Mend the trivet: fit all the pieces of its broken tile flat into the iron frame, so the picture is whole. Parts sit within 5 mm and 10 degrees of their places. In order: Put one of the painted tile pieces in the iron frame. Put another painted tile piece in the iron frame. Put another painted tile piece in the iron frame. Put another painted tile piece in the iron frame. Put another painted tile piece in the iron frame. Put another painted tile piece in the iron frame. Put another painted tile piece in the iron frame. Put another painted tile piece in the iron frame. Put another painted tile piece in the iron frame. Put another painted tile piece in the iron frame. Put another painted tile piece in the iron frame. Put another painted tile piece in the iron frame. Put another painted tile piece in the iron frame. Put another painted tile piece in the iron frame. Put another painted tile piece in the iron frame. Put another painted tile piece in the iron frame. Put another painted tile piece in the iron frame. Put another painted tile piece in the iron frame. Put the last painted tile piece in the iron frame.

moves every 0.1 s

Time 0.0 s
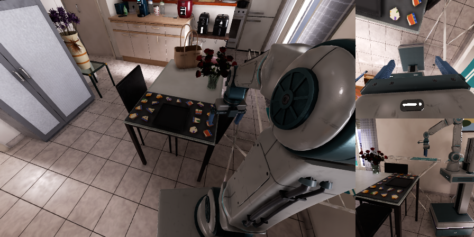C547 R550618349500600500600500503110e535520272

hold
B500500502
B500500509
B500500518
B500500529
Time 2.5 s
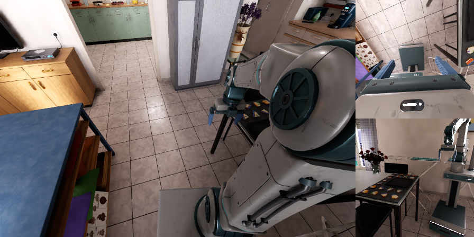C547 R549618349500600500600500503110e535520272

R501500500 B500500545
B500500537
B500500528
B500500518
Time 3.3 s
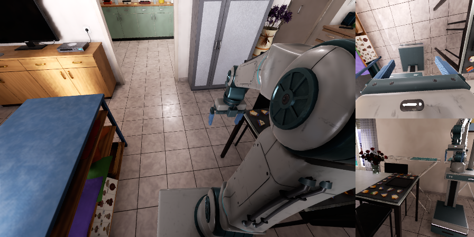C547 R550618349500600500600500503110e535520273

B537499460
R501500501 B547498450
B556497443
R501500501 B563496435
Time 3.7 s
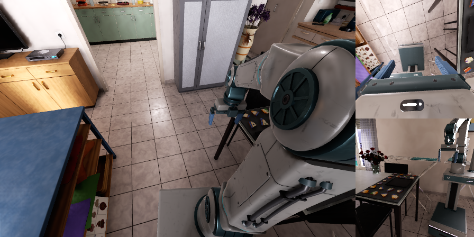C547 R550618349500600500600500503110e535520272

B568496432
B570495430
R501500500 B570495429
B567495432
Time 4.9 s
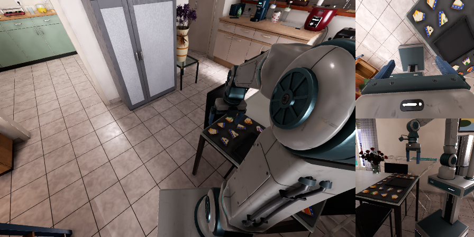C547 R550618349500600500600500503110e535520272

R500500499 B500499481
B502499469
B503499460
B504499453
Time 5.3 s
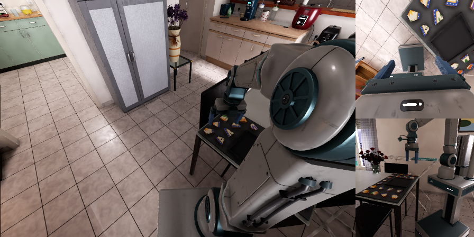C547 R550618349500600500600500503110e535520272

R501500500 B504499446
B505499440
B505499434
B506499428
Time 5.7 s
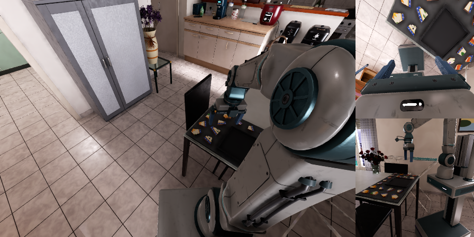C547 R550618349500600500600500503110e535520272

B506499423
B506499419
R501500500 B506499416
B507499414
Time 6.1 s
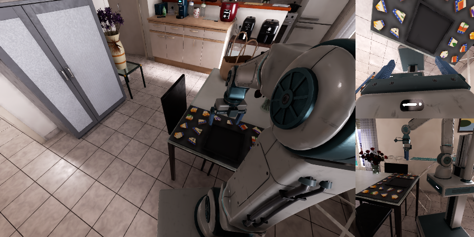C547 R550618349500600500600500503110e535520272

B507499413
R500500500 B507499413
B506499414
B506499415
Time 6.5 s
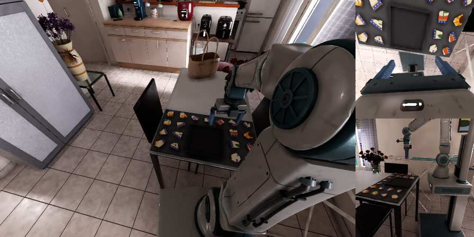C547 R550618349500600500600500503110e535520272

B506499419
B506499422
B505499428
B505499433
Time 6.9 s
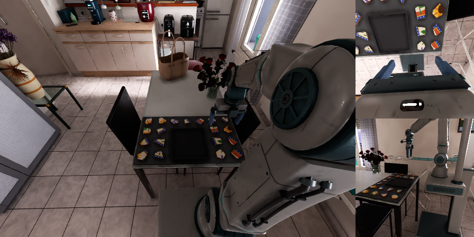C547 R550618349500600500600500503110e536520272

B504499440
B504499447
R499500500 B503499455
B502499463
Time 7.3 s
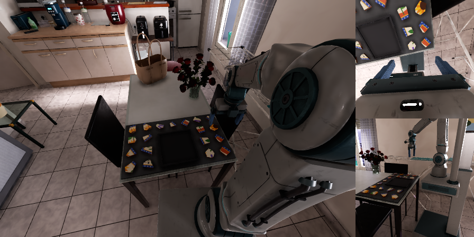C547 R550618349500600500600500503110e535520272

B501499472
B501499481
B501499489
R499500500
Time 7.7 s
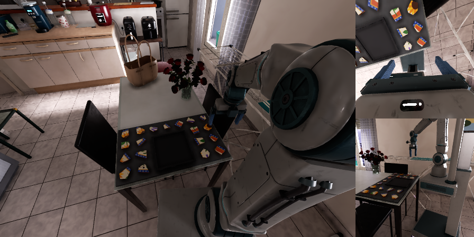C547 R550618349500600500600500503110e535520272

hold
hold
hold
R501504505500494500500 B500500500
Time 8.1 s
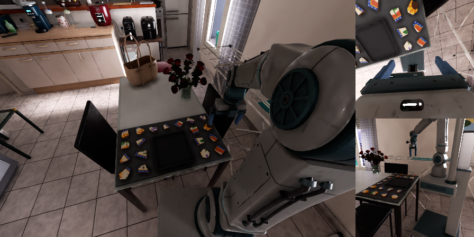C547 R550618349500600500600500503110e535520272

R503510511500487500500
R505521520500478500500
R506533526500471500500
R507546530500466500500
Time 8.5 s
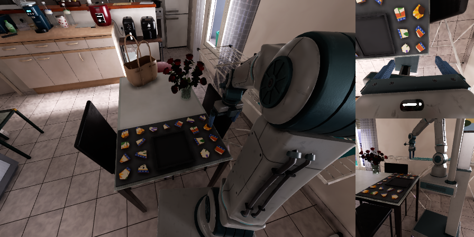C547 R551625356500600500595500531110e536522283

R508554532500464500500
R508559531500466500500
R506560527501469500500
R505555521501476500500
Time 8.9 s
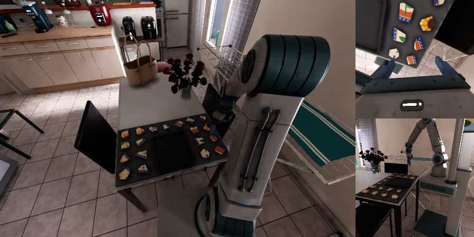C547 R554648368500600499570501571110e541530307

R504545515501482500500
R502532509501489500500
R501521505501494500500
R500510502
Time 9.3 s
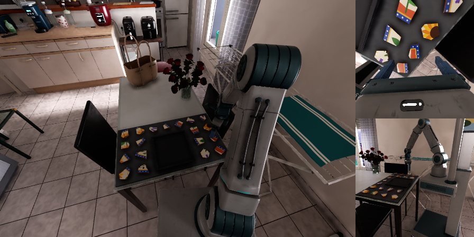C547 R555662372500600499556501583110e545537318

R500504501
hold
hold
hold
R501507499500499500460
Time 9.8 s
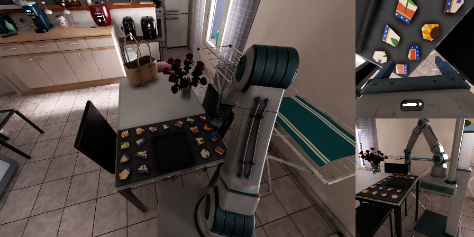C547 R556664373500600500556500583110e545537319

R501516497500499500460
R501525496500500500460
R501529495500500500478
R501527495
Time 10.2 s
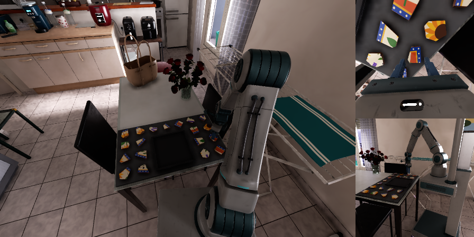C547 R556674371500600500555500583052e547541324

R501522497
R501516498
R501512499
R500507500
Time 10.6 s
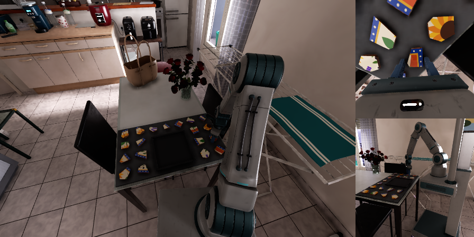C547 R556680370500600500555501584052e548545329

R500503500
R500501500
hold
R500500500500500500486
hold
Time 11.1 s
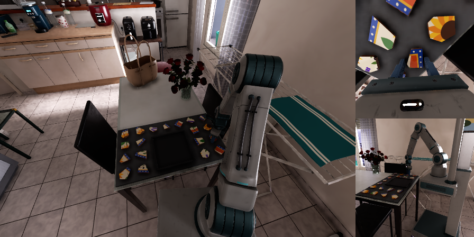C547 R556681370500600500555500583046e548546329

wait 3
R500500500500500500495
hold
hold
R500492500
R499483500500501500500
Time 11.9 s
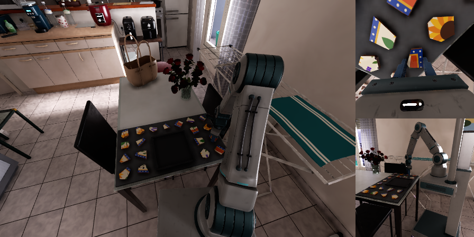C547 R556679370500600500555500583042e548545329

R495474496500507500500
R488472492500516500500
R479478486500529500500
R472487480500539499500
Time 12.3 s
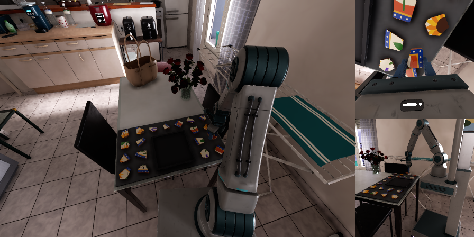C547 R550670366500600500577500564042e542538321

R468494477499545500500
R466498476500548500500
R466500476500549500500
R465500476500549500500
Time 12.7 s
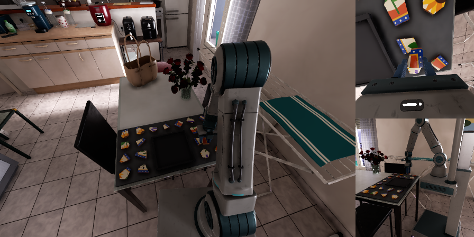C547 R538669358500600500599500511042e529534316

R465499476500549500500
R465500475500549500500
R465502475500549500500
R466504476500549501500
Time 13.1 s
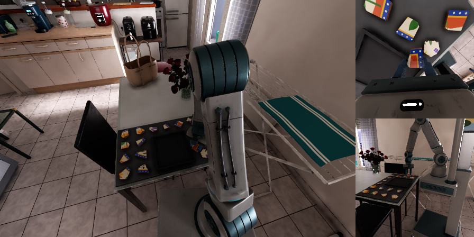C547 R522669347500600500578500438042e516532309

R468505478500545501500
R472506480500540500500
R477506484500532500500
R483505488500524501500
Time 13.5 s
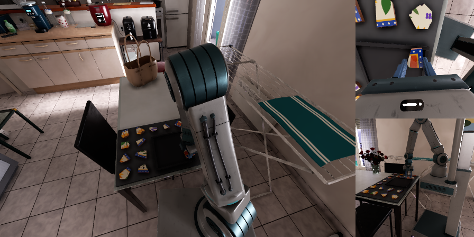C547 R512672339500600500536500407042e506533305

R490504493500515501500
R495503496500508500500
hold
R500500500500501500500
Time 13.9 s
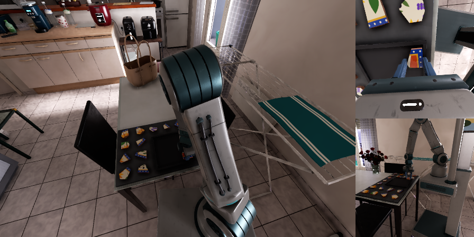C547 R510673338500600500526500403042e503534304

hold
R500500500
hold
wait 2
R500501499
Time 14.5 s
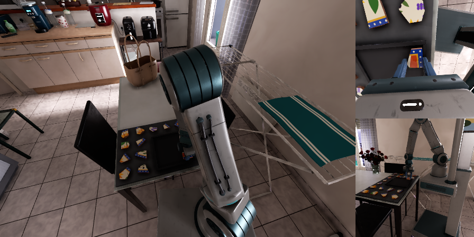C547 R510673338500600500526500403042e503534304

R501503498500501500500
R501505498
R501505499
R500506500
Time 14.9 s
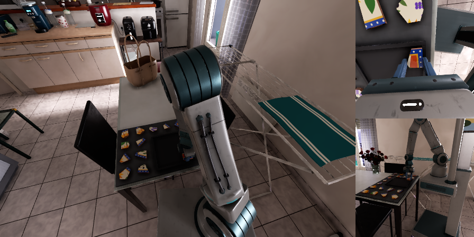C547 R510674337500600500525500403042e503534306

R501506500
R501505500
R501503499
R501503499
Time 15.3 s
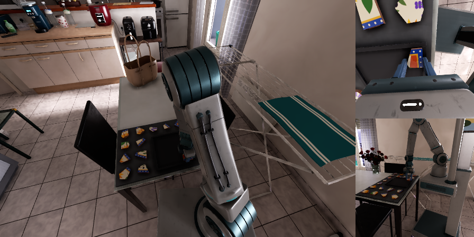C547 R510677337500600500525500403042e504535308

R500503500
R500502500
R500501500500500500510
R500500500500500500505
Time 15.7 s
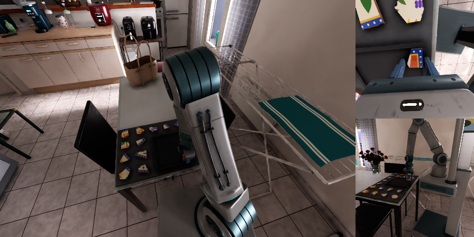C547 R510677337500600500525500403052e504536309

hold
hold
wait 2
R500494500
R499488501
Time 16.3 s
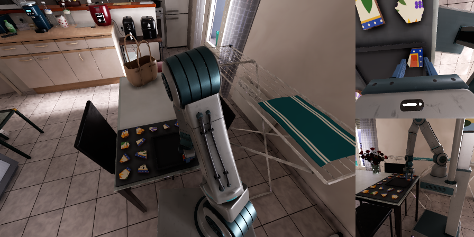C547 R510676337500600500525500403047e504536308

R496482507
R491481516500499500505
R481487536500497500500e480506496
R472495554500496500500e472518512
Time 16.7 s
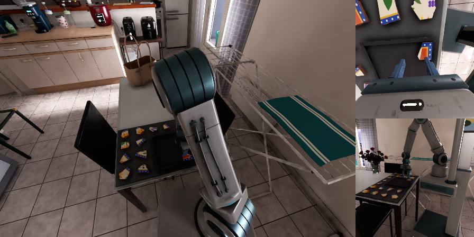C547 R506670344499600500526500404052e500534304

R466500564500495499500e470525522
R466501564500495500500e475527525
R466501563500495500500e478529527
R467502562500495500500e481532528
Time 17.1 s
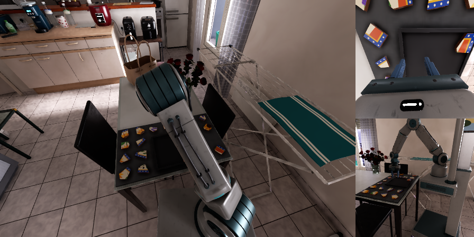C547 R491670373500600499534499406052e489546313

R468506558501496500500e484534529
R473510552501496501500e487534528
R478512541501497501500
R484511530501498501500
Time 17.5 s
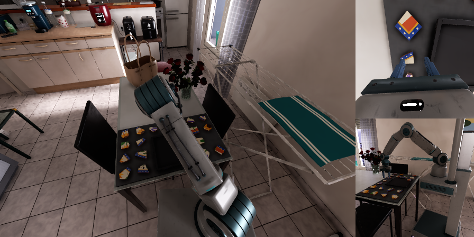C547 R481674393501600500538499408052e483559324

R490508518501498501500
R495505510
R499502505
hold
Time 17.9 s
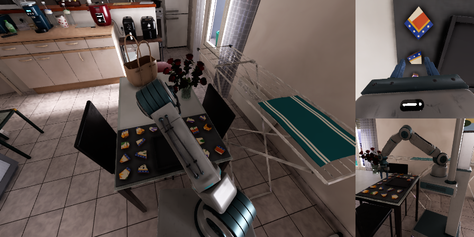C547 R479675397500600500540500408052e482564327

hold
R500500500
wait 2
R501506500
R501511501
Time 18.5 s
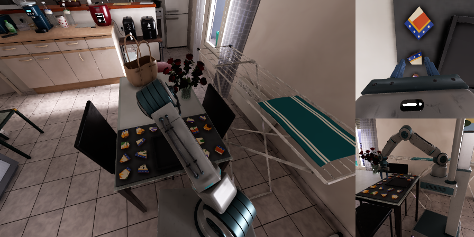C547 R479677397500600500540501408052e482564328

R501513501
R501511501
R500507500
R500503500
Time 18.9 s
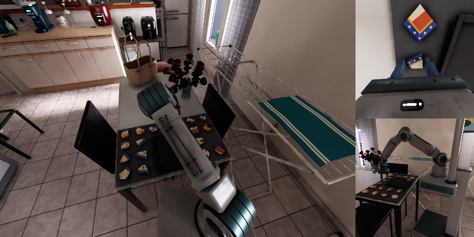C547 R479681397500600500540500408052e482567330

hold
R500500500500500500486
hold
hold
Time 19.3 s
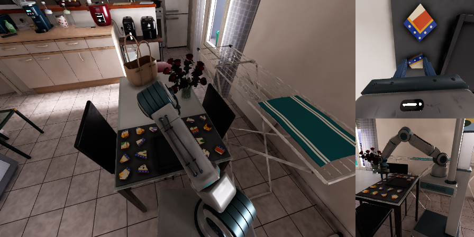C547 R479681397500600500540500408041e482567330

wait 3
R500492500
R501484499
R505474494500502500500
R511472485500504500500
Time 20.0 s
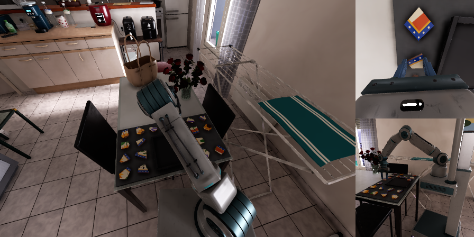C547 R479677397500600501540501408041e483563327

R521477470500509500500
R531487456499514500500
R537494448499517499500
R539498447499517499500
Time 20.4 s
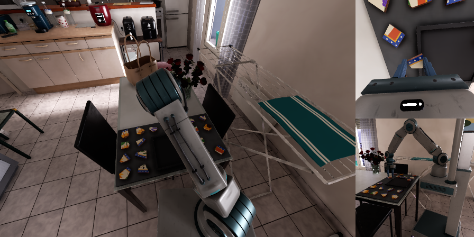C547 R489669384499600500526501403042e487550317

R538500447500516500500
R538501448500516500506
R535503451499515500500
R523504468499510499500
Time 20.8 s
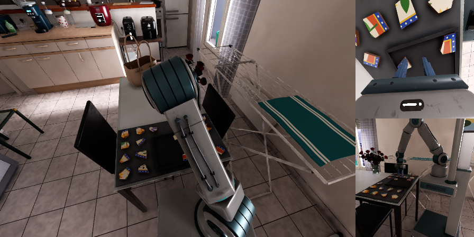C547 R505669360499600500500500400038e495540309

hold
hold
R500500500500499500509
R499500501500493500500
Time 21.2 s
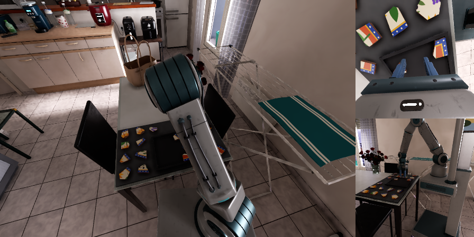C547 R508670356500600500497500400047e496539308

R497500503500485500500
R495501505500473500500
R494500507500464500500
R494500508500458500500
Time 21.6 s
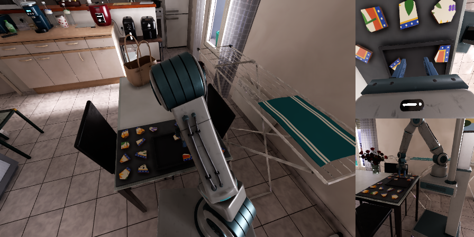C547 R506670358500600500531500405047e498539310

R493501509500456500500
R493501508500455500500
R493501509500454500500
R493501508499454500500
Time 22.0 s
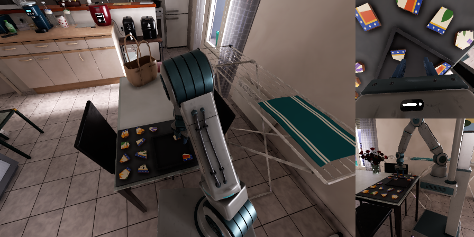C547 R503670362500600500581500442047e503539313

R493501509499454500500
R493501509500455500500
R493501509500455500500
R493501508500455500500
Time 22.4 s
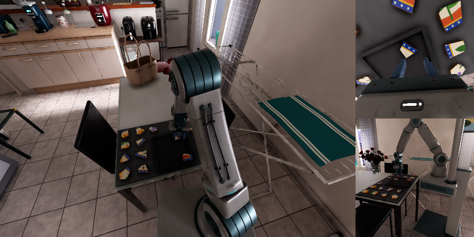C547 R500671365500600500600500503047e507540317

R493501508500455500500
R494501507500458501500
R495501507500463500500
R496501506500471500500
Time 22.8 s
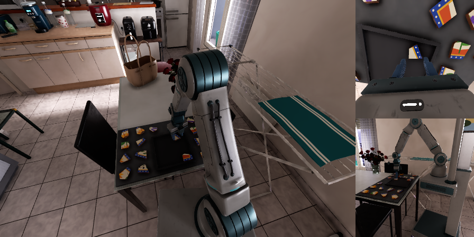C547 R498671368500600500581500558047e512541321

R497501504500478500500e502502504
R498501502500487500500
R499500501500493500500
hold
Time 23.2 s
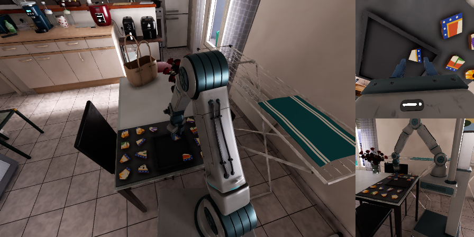C547 R497672370500600500566500575047e513541322

hold
R500500500500500500500
hold
hold
R500507500
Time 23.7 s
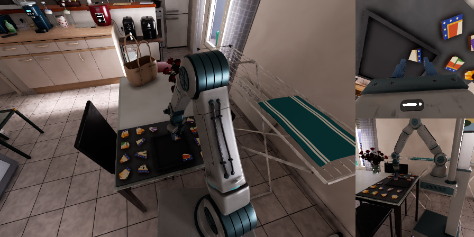C547 R497672370500600500566500575047e513542322

R499513501
R499514501
R500511500
R500507499
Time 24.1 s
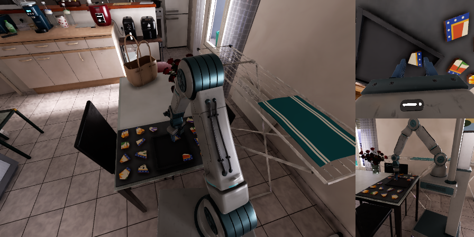C547 R497677370500600500566500575047e512544326

hold
R500501500
R500500500500500500487
hold
hold
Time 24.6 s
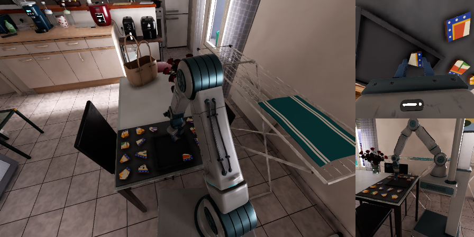C547 R497677370500600500566500575037e511545326

hold
hold
R501500500500500500496
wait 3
R500492500
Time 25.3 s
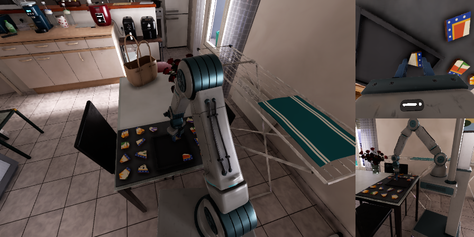C547 R497678370500600500566500575037e511545326

R500484499500501500500
R504475494500505500500
R510473484500511500500
R523479464500525500500
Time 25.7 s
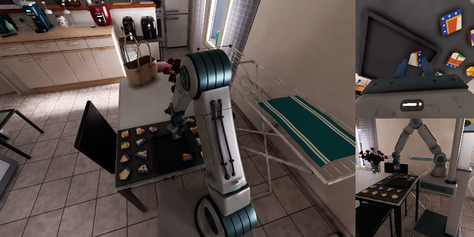C547 R499669367500600500571500570037e514539319

R534490447500536500500
R533505448500535500500
R525516461500527500500
R514518478500516500500
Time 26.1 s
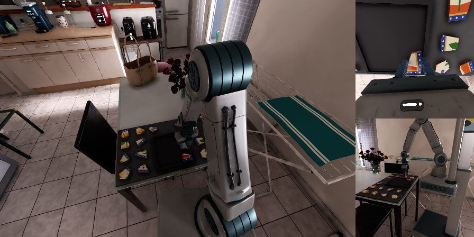C547 R509668350500600501593500536037e516533310

R508513488500508500500
R504506495500503500500
hold
hold
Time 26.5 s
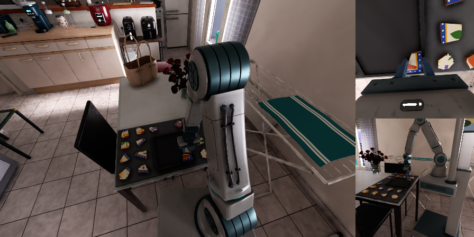C547 R512673345500600501597500525037e517534312

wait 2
R500501500
R500502499
R500504498
R500505499
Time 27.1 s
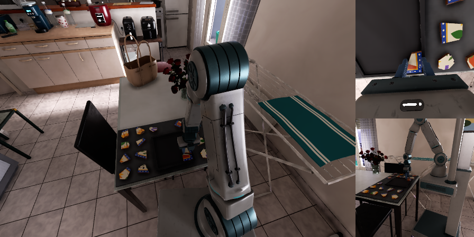C547 R512674345500600501597500525037e517534312

R500506500500501500500
R501505500
R501503500
R501501500
